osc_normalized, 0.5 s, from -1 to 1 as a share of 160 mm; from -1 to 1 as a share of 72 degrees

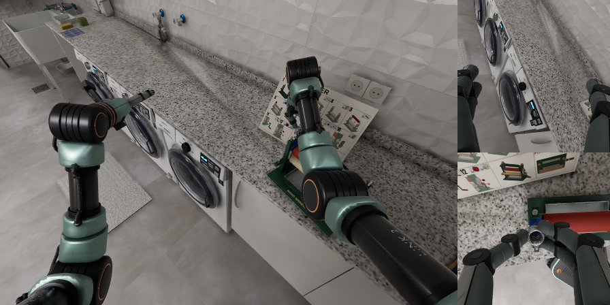R 689 -241 254, 17 -23 -96, -81 -58 0, 11, tips 0 -14 145, 12 13 146, -12 14 146. L 633 288 384, 87 7 -49, 29 -87 40, 126, tips 0 75 145, 12 -74 147, -12 -74 147. Base. Head 0 49. Camera 133 1 757, 66 0 -75, 0 -100 0

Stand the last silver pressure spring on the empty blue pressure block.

[-0.001, -0.005, -0.062, 0.000, 0.000, 0.000, 1.00, 0.000, 0.000, 0.000, 0.000, 0.000, 0.000, 0.000, 0.000, 0.000, 0.001, -0.001, 0.000, 0.000, 0.000, 0.000, -1.00, 0.000, 0.000, 0.000, 0.000, 0.000, 0.000, 0.000, 0.000, 0.000, 0.000, 0.000, 0.000, 0.000, 0.000]
